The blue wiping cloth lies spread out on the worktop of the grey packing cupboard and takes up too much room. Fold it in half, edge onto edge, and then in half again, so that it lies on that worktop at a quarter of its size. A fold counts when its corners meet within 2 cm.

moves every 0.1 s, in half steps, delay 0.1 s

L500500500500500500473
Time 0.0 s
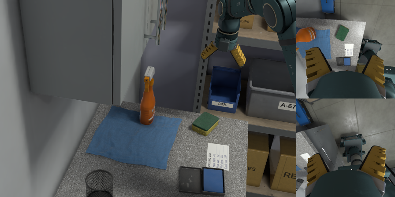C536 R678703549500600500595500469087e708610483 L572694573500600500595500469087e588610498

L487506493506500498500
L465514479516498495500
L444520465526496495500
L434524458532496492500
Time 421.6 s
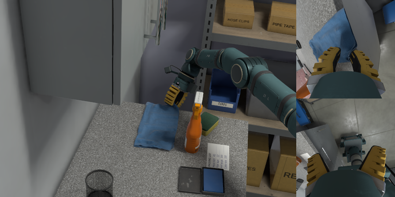C536 R678703549500600500595500469087e708610483 L536758599458581460558559556026e589687547

hold
L500498500
hold
hold
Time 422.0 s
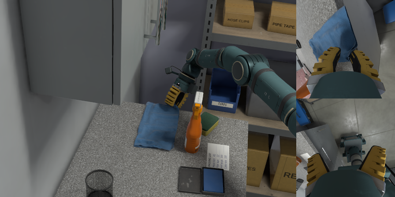C536 R678703549500600500595500469087e708610483 L537758598458581459558559556026e589685547

hold
L502502499507500492500
L505504496513500484500
L505502493516500482500
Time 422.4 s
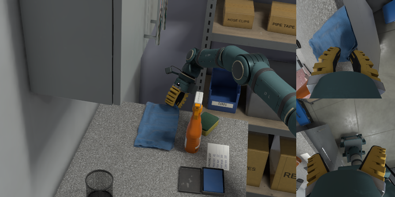C536 R678703549500600500595500469087e708610483 L537759598459582461559557557026e589683547

L508502494518500484487
L507504499513498487500
L508506504508498491500
L505504503503500495500
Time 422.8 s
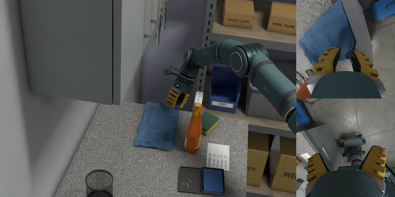C536 R678703549500600500595500469087e708610483 L538759597469590470565543563025e585674545

L501500502
hold
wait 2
L501502502
L502502503500500500484
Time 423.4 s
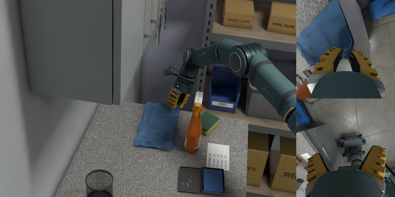C536 R678703549500600500595500469087e708610483 L539760598471591472566541564016e585674545

hold
hold
hold
hold
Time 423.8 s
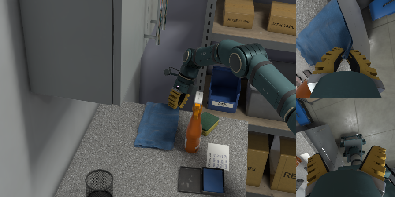C536 R678703549500600500595500469087e708610483 L539760598471591471566541564002e585675545

hold
hold
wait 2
L499500496
L495500491
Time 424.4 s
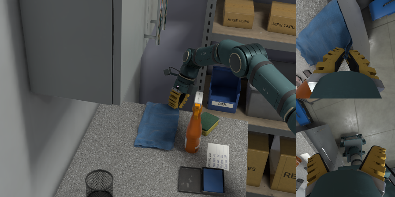C536 R678703549500600500595500469087e708610483 L539760598471591472566541564001e585675545

L494500487
L492500483
L492502483
L493502485
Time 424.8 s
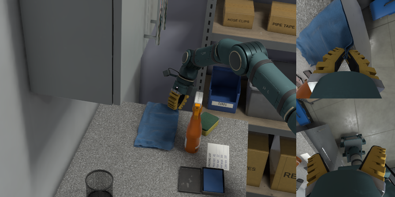C536 R678703549500600500595500469087e708610483 L538760596471591472566541564001e584672544

L493500485
L494500489
L495500494
hold
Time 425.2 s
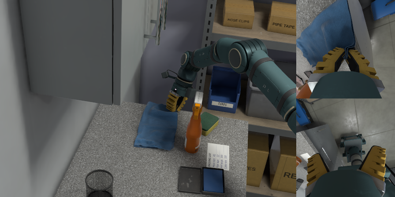C536 R678703549500600500595500469087e708610483 L537760593471591472566541564001e584670543

L500500500
hold
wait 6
L502492506500500497500
L504484512502500493500
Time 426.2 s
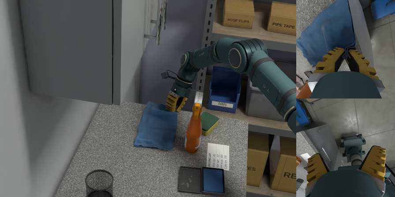C536 R678703549500600500595500469087e708610483 L537760593471591471566541563001e583670543

L504476518503500490500
L502470516503500490500
L496466511504502489500
L490462503504504486500
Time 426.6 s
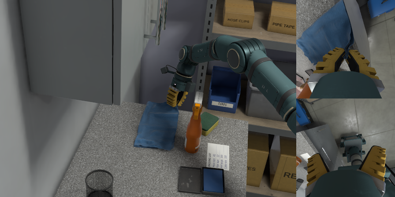C536 R678703549500600500595500469087e708610483 L537755596477593473568535564001e582670542

L483462495504504486500
L481466489504504486500
L478472485504504486500
L471476480504504486500
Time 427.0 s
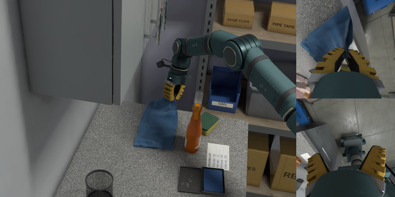C536 R678703549500600500595500469087e708610483 L534747595486596477573526563001e578665539

L469482476504504486500
L466486476506504485500
L469492476509504485500
L467496475513502487500
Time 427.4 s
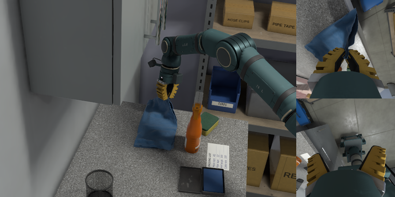C536 R678703549500600500595500469087e708610483 L527744590495598481577516561001e572662534

L466500473514502486500
L466502473514502486500
L469506474514502486500e461496460
L472506474514502486500
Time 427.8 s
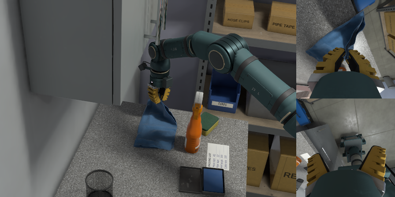C536 R678703549500600500595500469087e708610483 L520744585504600491579502561001e565660528

L476506476513502487500
L482504481511500491500
L491504489
hold
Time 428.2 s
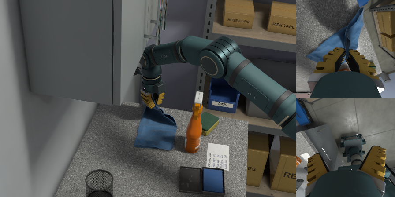C536 R678703549500600500595500469087e708610483 L516745580512599499579491560001e558660521

hold
hold
hold
L500500500
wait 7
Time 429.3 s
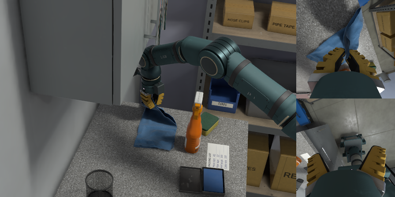C536 R678703549500600500595500469087e708610483 L516745580512599499579491560001e558660521

hold
hold
hold
hold
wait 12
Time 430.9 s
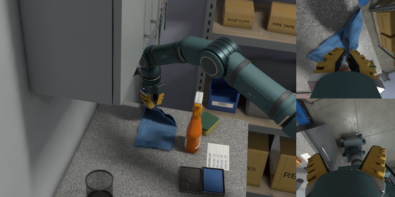C536 R678703549500600500595500469087e708610483 L516745580512599499579491560001e558660521

hold
hold
hold
hold
hold
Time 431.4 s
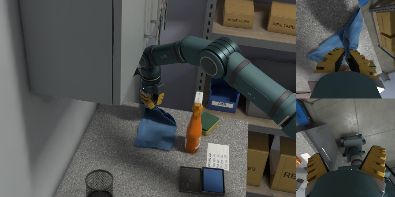C536 R678703549500600500595500469087e708610483 L516745580512599499579491560001e558660521

hold
hold
hold
hold
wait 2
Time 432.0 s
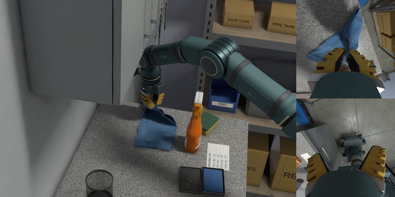C536 R678703549500600500595500469087e708610483 L516745580512599499579491560001e558660521

hold
hold
L492498493503496500500
L483496485506492501500
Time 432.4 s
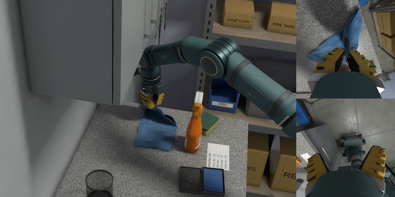C536 R678703549500600500595500469087e708610483 L516745580512599499579491560001e558660521

L477494477510488500500
L476496473510486500500
L478496472510484500500
L480498472510484500500
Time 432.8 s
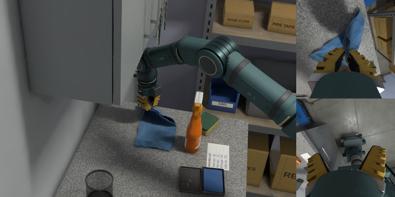C536 R678703549500600500595500469087e708610483 L512744576511599506575488566001e556656516

L482496474510486500500
L486498476508490501500
L492498486506494501500
hold
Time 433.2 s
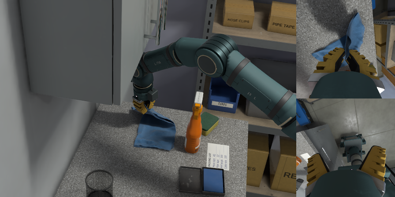C536 R678703549500600500595500469087e708610483 L508744570510599514568483572001e554652511

hold
hold
hold
hold
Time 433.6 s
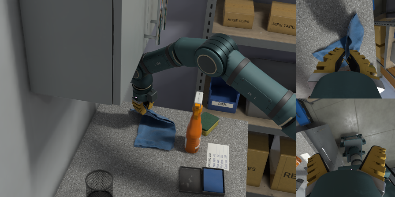C536 R678703549500600500595500469087e708610483 L508744570510598515567482572001e553652510

hold
hold
hold
hold
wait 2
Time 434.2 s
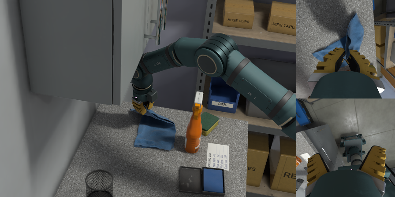C536 R678703549500600500595500469087e708610483 L508744570510598515567482572001e553652510

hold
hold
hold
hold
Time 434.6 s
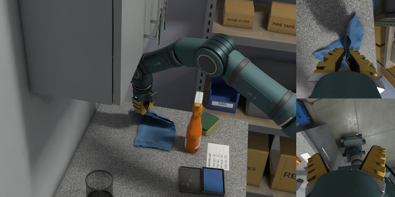C536 R678703549500600500595500469087e708610483 L508744570510598515567482572001e553652510

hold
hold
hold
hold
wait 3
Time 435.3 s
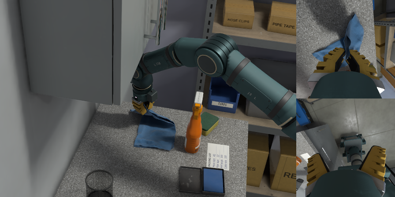C536 R678703549500600500595500469087e708610483 L508744570510598515567482572001e553652510

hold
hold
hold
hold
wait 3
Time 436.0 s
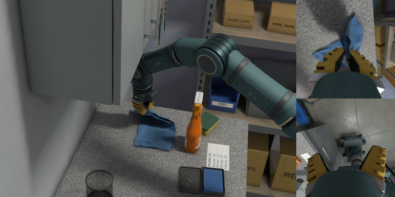C536 R678703549500600500595500469087e708610483 L508744570510598515567482572001e553652510

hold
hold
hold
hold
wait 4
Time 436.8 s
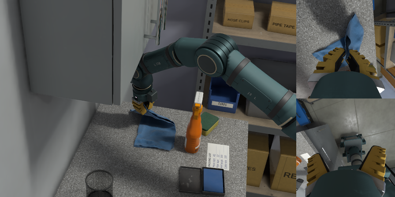C536 R678703549500600500595500469087e708610483 L508744570510598515567482572001e553652510

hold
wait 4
L500502487506492495500
L500504477513482490500
L498504466517476486500
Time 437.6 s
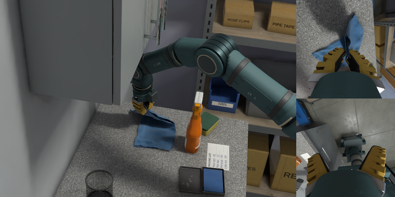C536 R678703549500600500595500469087e708610483 L508744569511598516566481573001e553651510

L501502466519474485500
L504506463519472485500
L507506467519472485500
L508508468519474485500
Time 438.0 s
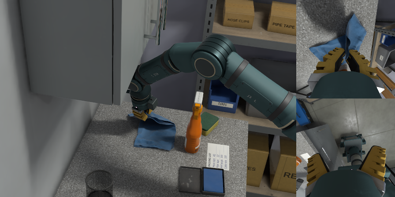C536 R678703549500600500595500469087e708610483 L508745562516594531549465580001e549648501

L509506475516480488500
L504504486509488493500
L502502496
hold
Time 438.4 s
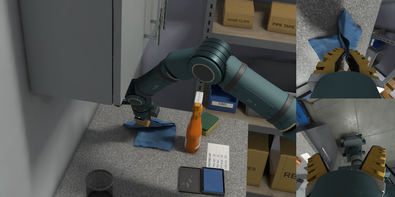C536 R678703549500600500595500469087e708610483 L510746557518588543533453582001e547646493

hold
hold
hold
hold
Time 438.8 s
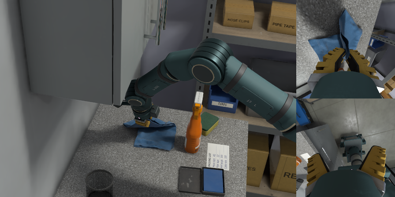C536 R678703549500600500595500469087e708610483 L510746557518588543533453582001e547646493

hold
hold
hold
hold
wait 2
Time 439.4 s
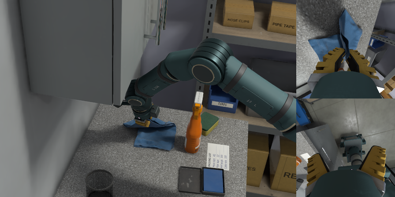C536 R678703549500600500595500469087e708610483 L510746557518588543533453582001e547646493

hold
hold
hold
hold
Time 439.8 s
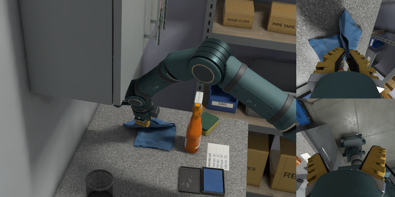C536 R678703549500600500595500469087e708610483 L510746557518588543533453582001e547646493

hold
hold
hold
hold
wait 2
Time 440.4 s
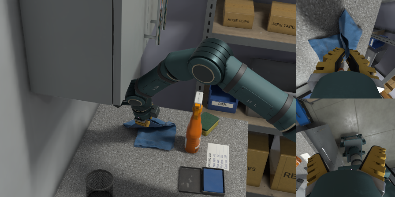C536 R678703549500600500595500469087e708610483 L510746557518588543533453582001e547646493

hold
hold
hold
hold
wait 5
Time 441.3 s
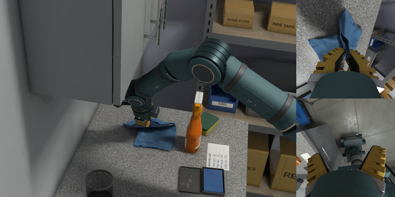C536 R678703549500600500595500469087e708610483 L510746557518588543533453582001e547646493

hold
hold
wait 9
L505494493504494499500
L509490485509486498500
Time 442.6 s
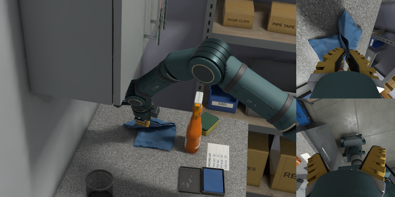C536 R678703549500600500595500469087e708610483 L510746557518588543533453582001e547646493

L511486479512482499500
L514486479513482497500
L515488478515482496500
L514492476513482494500
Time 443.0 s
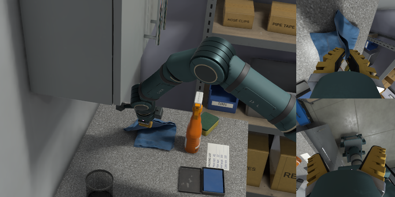C536 R678703549500600500595500469087e708610483 L512744553514584552523446581001e547642486

L514492476512482496500
L512494480510486497500
L508498488506492498500
hold
